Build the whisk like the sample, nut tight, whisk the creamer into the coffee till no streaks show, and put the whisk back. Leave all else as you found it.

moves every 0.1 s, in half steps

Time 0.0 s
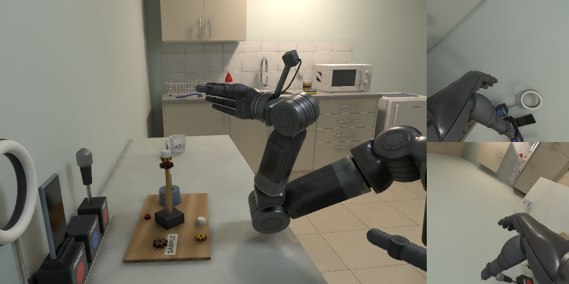C516 R496518426403485518517508598096t515488623i521606624m504606625r487607622l472604602e535595424 L532548304417496556556483581096t515512623i521394624m504394625r487393622l472396602e615611265

R502498499 L502498499
Lm500502500
Li498500500m500519499r500511501l500502501
R504496499 Li496500500m500544485r500542494l502524507
Li495500500m502555462r502563467l506554496
Lm502541456r503550448l507561468
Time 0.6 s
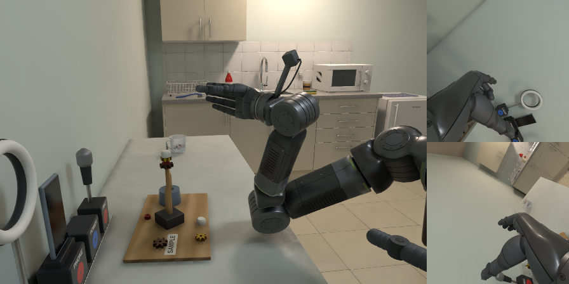C516 R496518426403485518517508598096t515488623i521606624m504606625r487607622l472604602e535595424 L532548304417496556556483581076t515512623i517395624m505448599r488450602l476438605e615611265

Li498500500m502517469r502523457l505538455
Ll501511465
Lm500501494l500500486
Lm500500496r500500498l501500497
Lr500500498l501500498
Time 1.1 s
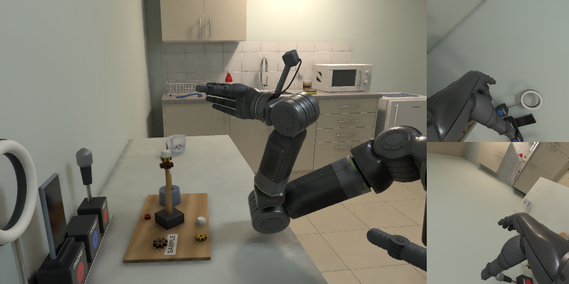C516 R496518426403485518517508598096t515488623i521606624m504606625r487607622l472604602e535595424 L532548304417496556556483581072t515512623i515395624m506457575r490461570l479462563e615611265

Ri501500500r500489501l500498501 Lr500500498
Ri502500500m501500500r500458494l502476507 Lr500500498
Ri502500500m502500500r502437467l506446496 Ll500500499
Rm502500500r503450448l507439468
Rl505462455 Lr500499499l500499499
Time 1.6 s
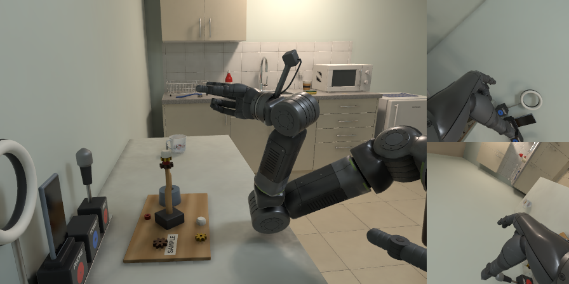C516 R496518426403485518517508598096t515488623i523606624m506606625r490540580l478541586e535595424 L532548304417496556556483581072t515512623i515394624m506456575r490461567l479462561e615611265

Rl501489465
Rl500500486 Lr500499499
Rr500500495l501500495
R504490499l501501496e504508470 L504490501e497508526
R506474502499500502500r500501497l500501497e513514416 L506474502499500502500e494512567
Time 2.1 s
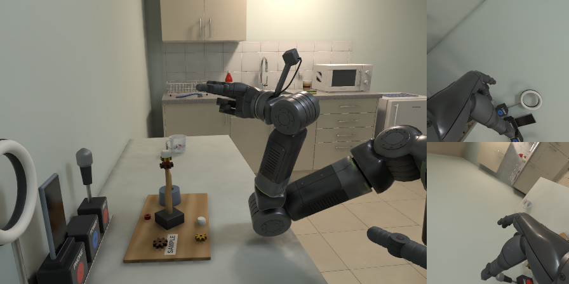C516 R496517426403485518517508598096t515488623i523606624m506606625r490540567l479539560e535596422 L533546304418496556556484581072t515512623i515394624m506456575r490460566l479461560e614612267

R508458502e526502380 L506456500e494502594
R508446500e532482372 L506446500e492486600
R506442500e536464381 L504444499e492472593
R502450499e536460402 L502452499e497468578
R499456498e537458419 L501458498e502466567
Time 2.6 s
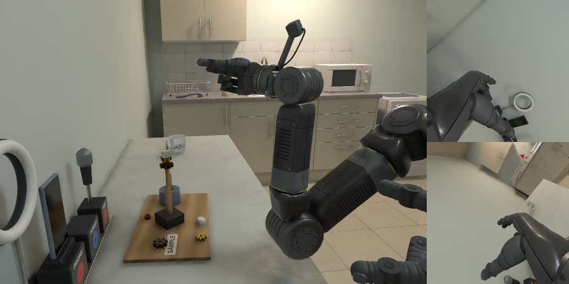C516 R497504426403484518517508598096t515488623i523606624m506606625r490540566l479539560e542589392 L533533304418495556556484581072t515512623i515394624m506456575r490460566l479461560e613607290

R499460496e542454418 L499460498e503464569
R501468496e550458421 L501470498e509466571
R499482496e550466425 L501484498e511476570
Re533484451 Le508490546
hold
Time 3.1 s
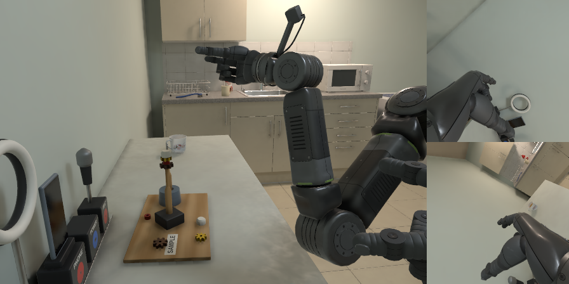C516 R496499426403484518517508598096t515488623i523606624m506606625r490540566l479539560e553580373 L533529304418495556556484581072t515512623i515394624m506456575r490460566l479461560e615600306

R502498501500500500500
hold
R502496499500500500500
Le499498487
Le502500470
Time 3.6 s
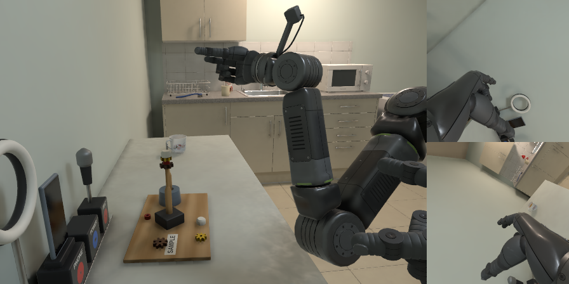C516 R496499426403485518517508598096t515488623i523606624m506606625r490540566l479539560e552580372 L533529304417496556556484581072t515512623i515394624m506456575r490460566l479461560e615601306

hold
hold
hold
hold
B499497497
B497489490
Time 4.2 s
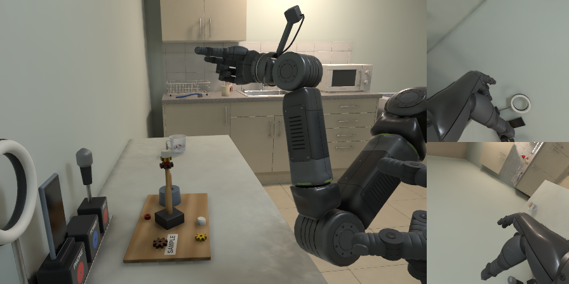C516 R496499426403484518517508598096t515488623i523606624m506606625r490540566l479539560e552580373 L532529304418495556556484581072t515512623i515394624m506456575r490460566l479461560e615601303

R503498503 L501498502501500498500 B494477478
B490465467
B487455457
B484447450
B482442444
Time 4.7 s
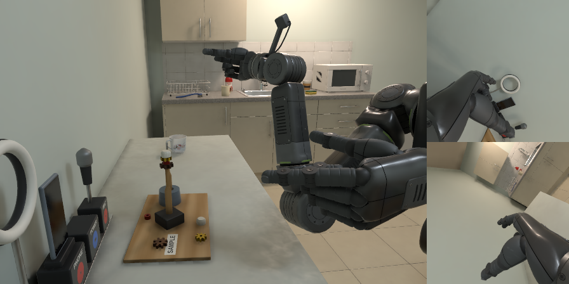C516 R502499464406485530529508595096t515488623i523606624m506606625r490540566l479539560e551580404 L522529338426496567566483573072t515512623i515394624m506456575r490460566l479461560e603600327

B481440442
B481440441
B482443444
B484448450
B487456457
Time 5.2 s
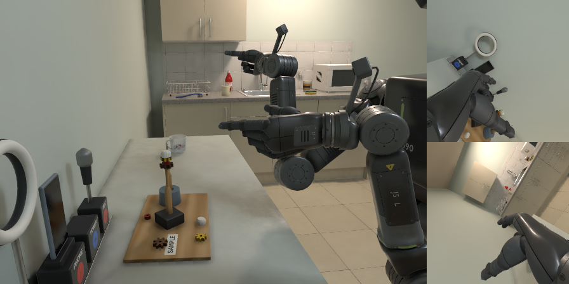C516 R522499523414485549548508587096t515488623i523606624m506606625r490540566l479539560e557580453 L516529396441496580580483558072t515512623i515394624m506456575r490460566l479461560e593600367

B490465466
B493476477
B496488489
hold
hold
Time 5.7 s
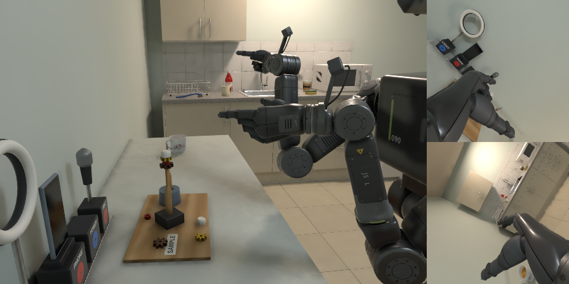C516 R532499542418484555554508584096t515488623i523606624m506606625r490540566l479539560e562580470 L517528416447496585584483552072t515512623i515394624m506456575r490460566l479461560e592601381

hold
hold
hold
hold
hold
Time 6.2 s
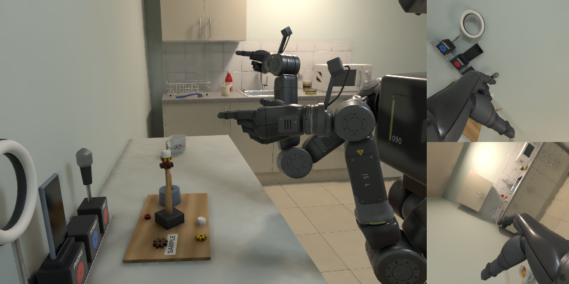C516 R532499541418485555555508583096t515488623i523606624m506606625r490540566l479539560e562580470 L517529415447496585584483552072t515512623i515394624m506456575r490460566l479461560e591600381

hold
hold
hold
hold
L501500498498500499500
L499506496496500499500
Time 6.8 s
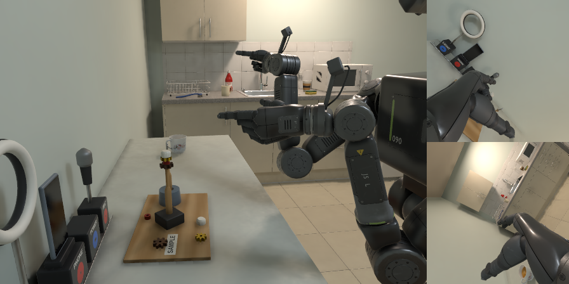C516 R532499541418484555555508583096t515488623i523606624m506606625r490540566l479539560e562580470 L517529415447497585584483552072t515512623i515394624m506456575r490460566l479461560e591600381

L494512490492502498500e497502472
L492518485490502497500e494502457
L490524478487502496500e492500446
L487530471483502495500e493498436
L486534463479502494500e495494424
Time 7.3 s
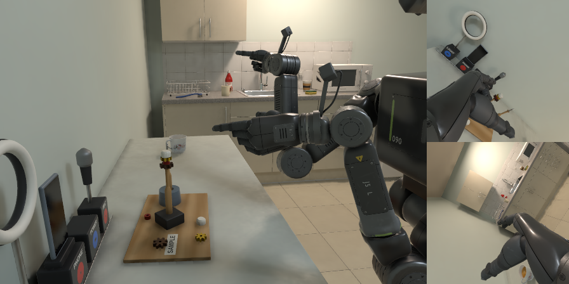C516 R532499541418485555554508583096t515488623i523606624m506606625r490540566l479539560e562580470 L513536410448509585584487553072t515512623i515394624m506456575r490460566l479461560e590601370

L484538454477502492500e495490413
L482540445476500489500e498482406
L483540435474498489500e502476399
L484540423473498486500e505468393
L488536411473498486500e510462391
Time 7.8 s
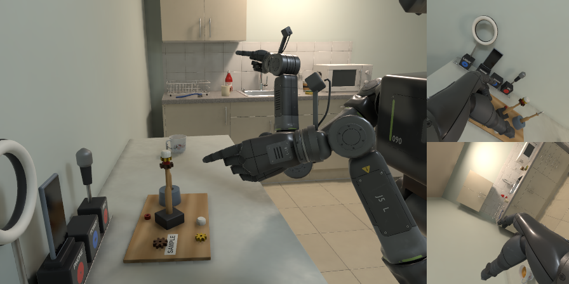C516 R532499541418484555554508583096t515488623i523606624m506606625r490540566l479539560e562580470 L508548393450534580583490556072t515512623i515394624m506456575r490460566l479461560e590596344

L490530404473496484500e516454392
L496524397473492484500e522446392
L501516388476490483500e530438394
L508508384478490483500e534434402
L513498381480490484500e541428408
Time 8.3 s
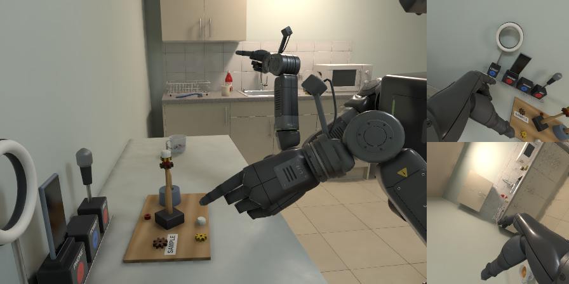C516 R532499541418484555554508583096t515488623i523606624m506606625r490540566l479539560e562580470 L508554364452557566577492563072t515512623i515394624m506456575r490460566l479461560e596581317

L520492387482488484500e544426419
L523482388483486485500e545424428
L528476394485486485500e547426436
L532472403487486486500e549428445
L533470414489486488500e548432455
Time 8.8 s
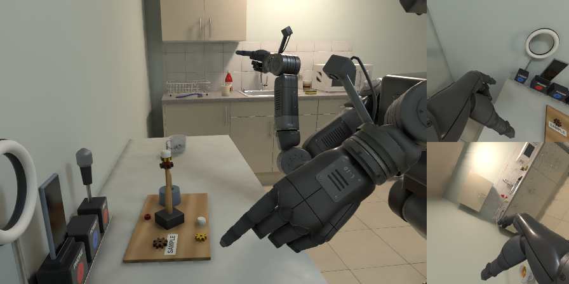C516 R532499540418484555554508583096t515488623i523606624m506606625r490540566l479539560e562580470 L514550335453572552567491573072t515512623i515394624m506456575r490460566l479461560e609562298

L534468424490488491500e545440465
L533468436491490493500e543450473
L530472446493490494500e537456479
L524476459495492495500e529464485
L518482472497494495500e522474490
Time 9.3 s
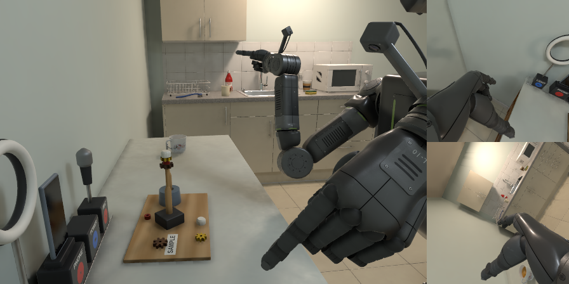C516 R532499541418484555555508583096t515488623i523606624m506606625r490540566l479539560e562580470 L521544319453577543560492580072t515512623i515394624m506456575r490460566l479461560e619549291

L513486483499496498500
L506492493
L502496499
hold
L501498502
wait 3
L501496504
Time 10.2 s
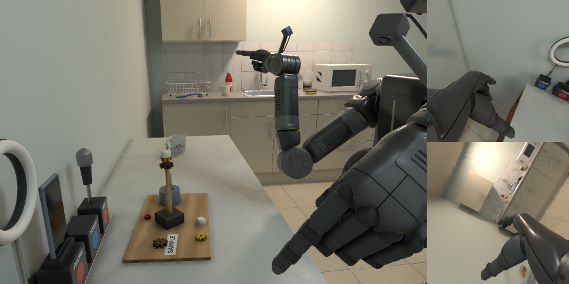C516 R532499541418484555555508583096t515488623i523606624m506606625r490540566l479539560e562580470 L522543317453577542559492580072t515512623i515394624m506456575r490460566l479461560e621546290

L503494505
hold
hold
hold
R499498502
R497488497503496503500
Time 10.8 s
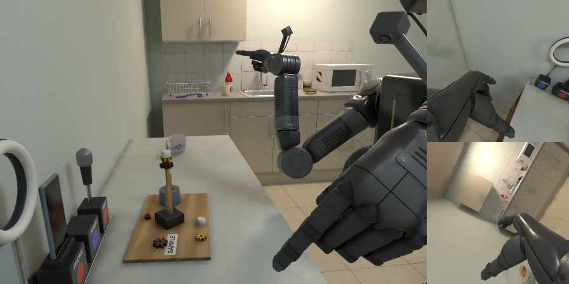C516 R532498540418484555554508584096t515488623i523606624m506606625r490540566l479539560e562580470 L523542317453577542559492580072t515512623i515394624m506456575r490460566l479461560e621546290

R487472486510492507500e499504518
R479456471518486511500e500506535
R467442453525478515500e500508550
R458432434531468517500e501508561
R448434412535462516500e503506569
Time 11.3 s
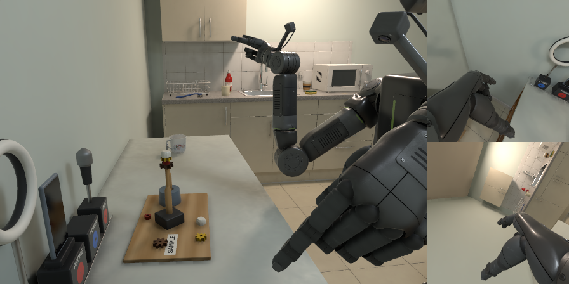C516 R523484527412465533537495593096t515488623i523606624m506606625r490540566l479539560e562581479 L523542317453577542559492580072t515512623i515394624m506456575r490460566l479461560e621546290

R440440387540454513500e508506583
R434460367543446508500e513504593
R426490350544440500500e519500601
R421530345538436490500e526496607
R424570343535434479500e531488611
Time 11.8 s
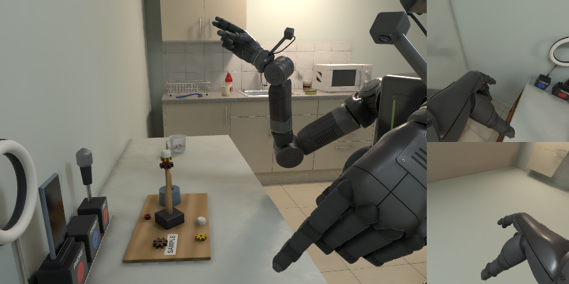C516 R503481487411463473488462592096t515488623i523606624m506606625r490540566l479539560e566581503 L523542317453577542559492580072t515512623i515394624m506456575r490460566l479461560e621546290

R439600350535434472500e537480612
R469616354535432471500e539470611
R500624361533430470500e542460608
R522636379528430468500e546454600 L501498502
R536644410521438462500e549450593
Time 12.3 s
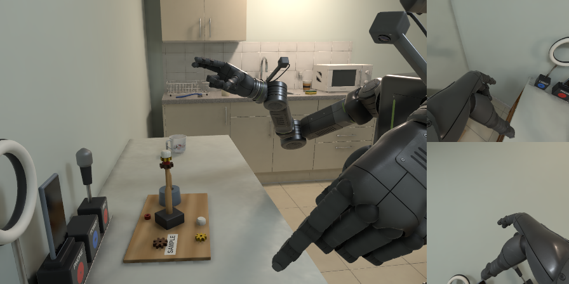C516 R500515449439499421430453554096t515488623i523606624m506606625r490540566l479539560e576573529 L523542317453577542559492580072t515512623i515394624m506456575r490460566l479461560e621546290

R544648442514446456500e549450583
R547642467509454453500e550448574
R548628486503464453500e545452561
R546608500500474456500e540456551
R541588508499480460500e535462539
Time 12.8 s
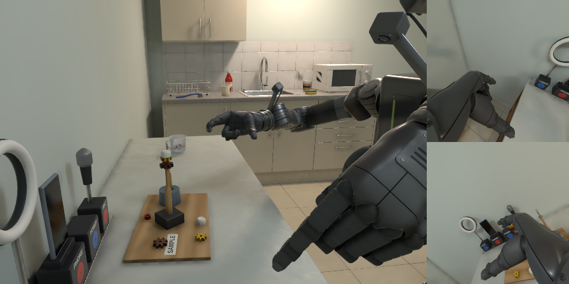C516 R513550442473519406404486524096t515488623i523606624m506606625r490540566l479539560e588562546 L523542317453577542559492580072t515512623i515394624m506456575r490460566l479461560e621547290

R532562511497486468500e527468529
R524540511498492479500e519476520
R513524506499496489500e509486511
R506508502e503494503
Re500498500
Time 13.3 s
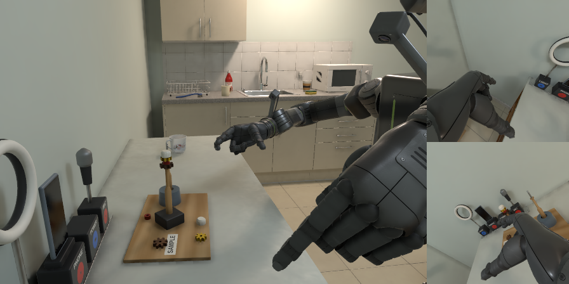C516 R518558444481521404402499519096t515488623i523606624m506606625r490540566l479539560e593558550 L523542317453577542559492580072t515512623i515394624m506456575r490460566l479461560e621546290

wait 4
R501498502
hold
hold
hold
B501497497
B504488489
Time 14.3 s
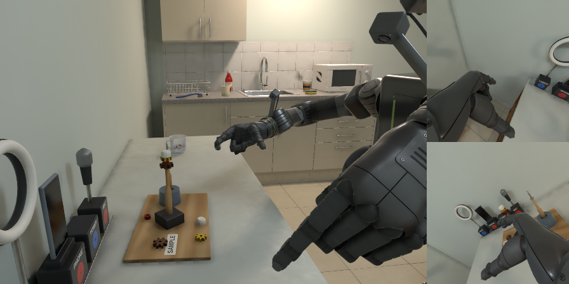C516 R518558444481521404402499520096t515488623i523606624m506606625r490540566l479539560e593557551 L522542318453577543559492580072t515512623i515394624m506456575r490460566l479461560e620546291

B509476478
B513465468
B516454459
B518446452
B520441448
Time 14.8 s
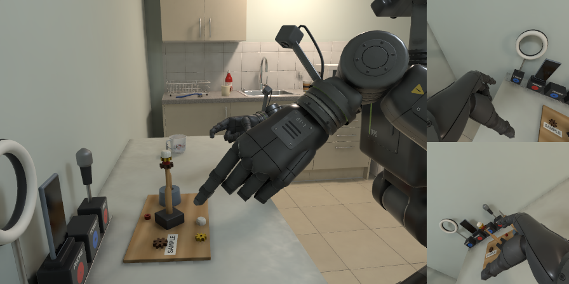C516 R513558479469521407405499532096t515488623i523606624m506606625r490540566l479539560e602557575 L502542353459577548569492572072t515512623i515394624m506456575r490460566l479461560e596547313

B520439444
B520438444
B519440445
B518445451
B516453457
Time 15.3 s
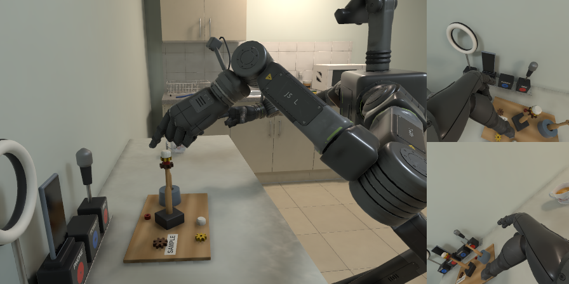C516 R515558535451521415413499550096t515488623i523606624m506606625r490540566l479539560e620557611 L479542413469578555582492557072t515512623i515394624m506456575r490460566l479461560e564546355

B514461464
B510472474
R500496492 B506483485
hold
hold
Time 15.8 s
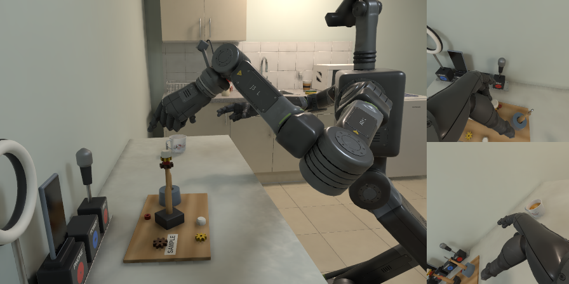C516 R519558558444520419418499557096t515488623i523606624m506606625r490540566l479539560e630557625 L473542440474578557586492550072t515512623i515394624m506456575r490460566l479461560e553546375

hold
hold
hold
hold
hold
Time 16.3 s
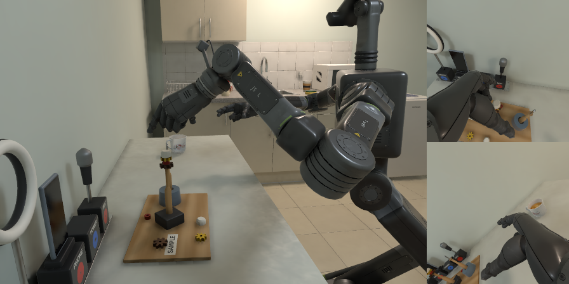C516 R519558557444521420418499557096t515488623i523606624m506606625r490540566l479539560e630557625 L474542439474577558586492550072t515512623i515394624m506456575r490460566l479461560e553546374

hold
hold
R484510475t500504501i500493501m500496500 L498524487496498499500t500496501i500504501
R469522450t500510501i500487501m500490500 L493550473490496497500t500490501i500509501
R454530427500498500500t500511501i501486501m500488500 L489576459485496496500t500489501i500512501
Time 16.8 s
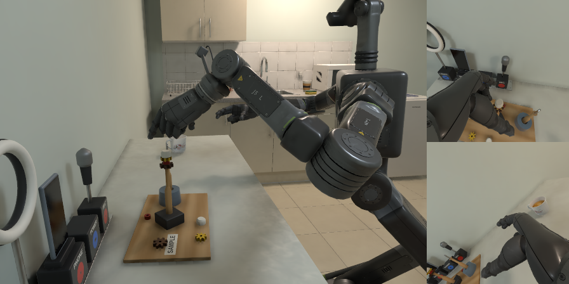C516 R516560552445521419417499556092t515492624i523598625m506602625r490540566l479539560e625562622 L473547436474579555585493552065t515508624i515400625m506456575r490460566l479461560e556546372

R449534417500498500500t500512500i501488500m500488500e416564451 L486592452483494495500t500489500i500513496
R446538412500498500500t500512500i500489500m500488500e414560442 L487602451483494495500t500490495i500513489
R447536414500498500500t500512500i500489500m500488500 L488600453483494495500t500488488i501513483
R447536414500498500500t500513500i500489500m500488500 L488598455483494495500t501488484i500504492
R448538412500496500500t500511500i500495500m500490500 L488602455483494495500t500495490i500503493
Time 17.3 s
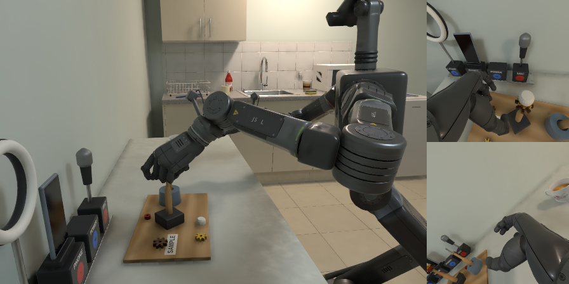C516 R502570529447521418416499554054t515511624i524579626m506582625r490540566l479539560e604578607 L469574422475588540582497557034t516488614i516420610m506456575r490460566l479461560e563541368

R447536414t500503500i500496500m500495500e436536426 L487602457484494498500t500497495i500501499
R447536414500496500500t500502500m500497500 L487604457486496498500t499497500i500505499m500500499r500500499l500500499
R447534416500496500500t500501500i500497500r500500499 L489600464490496497500t500499498i500501499
R447538414501496498500t500510499i499494499m500495499r500500498l500500498 L493596473492498498500t499498501i500503499
R448536412498496499500t500501500i500499500m500499500r500499500l501500500e449516415 L498580487t500493499i501507497m500500497r500500497l500500498
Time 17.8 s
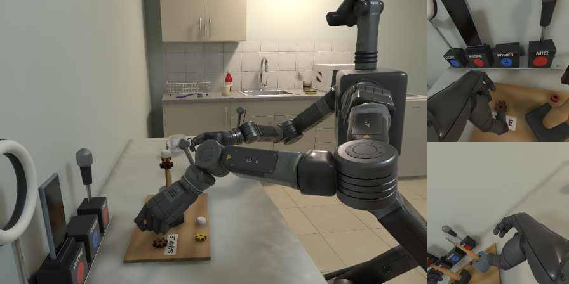C516 R487580506450521416414500551040t515519624i524573625m506575625r490540566l478539559e588586586 L466602412477593530581501559029t515484609i516423608m506456574r490460566l478461559e564550369

R449536415500496500500t500499500i500502500r500500501l500500501 L501558496t500500498i500499499m500500501r500500501l501500500
R449534417 L502528501m500500501r500500501
R451530417500498500500
R460522428e468496416 Ll500500501
R470516446e472488438 L503496503
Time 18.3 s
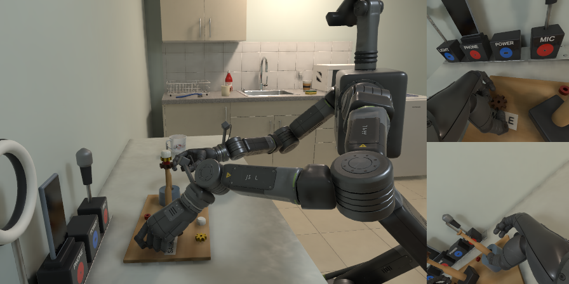C516 R473589483453521414412500548042t515518624i524575625m506575625r490540567l478539560e577588563 L465610411477593529581502559029t516484607i516423607m506456574r490460566l479461559e564554370

R483508470500500500500
hold
hold
hold
hold
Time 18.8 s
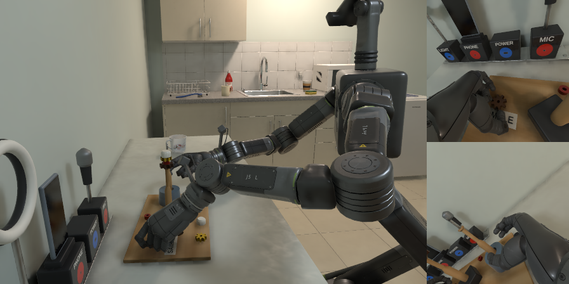C516 R471590479453521414412500548042t515518624i524575625m506575625r490540567l478539560e575587559 L466610411477593529581502559029t516484607i516423607m506456574r490460566l479461560e564554370

hold
L500498500
L501496498
hold
L502496501
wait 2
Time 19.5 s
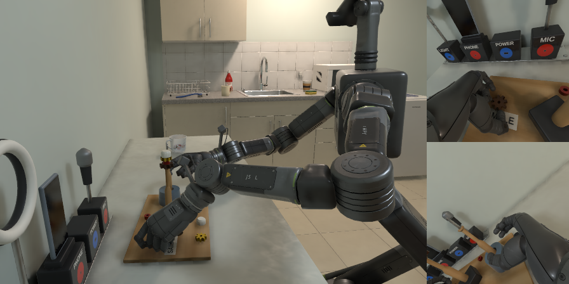C516 R471590479453521414412500548042t515518624i524575625m506575625r490540567l478539560e575587559 L465610411477593529581502559029t516484607i516423607m506456574r490460566l479461560e564554370

L501500502
L503504503
L503508503
L503510503
L503510503
